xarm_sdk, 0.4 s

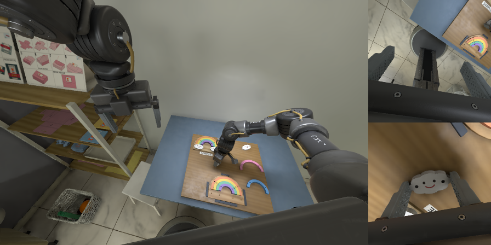R 455 -289 857, 0 0 -100, -63 77 0, 65. L 378 81 1349, 0 0 -100, 0 -100 0, 110. Base. Camera 129 -13 1604, 68 -11 -73, -16 -99 0
right.set_servo_cartesian([454.8, -289.4, 856.6, -180.0, -0.1, -140.7])
right.set_gripper_position(504)
left.set_servo_cartesian([378.3, 81.4, 1349.2, -180.0, 0.0, 0.1])
left.set_gripper_position(850)
base.move(0.0, 0.0, 0.0)

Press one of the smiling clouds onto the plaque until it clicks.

right.set_servo_cartesian([448.5, -290.4, 883.4, -180.0, -0.1, -137.2])
right.set_gripper_position(400)
base.move(0.1, 0.0, 0.0)
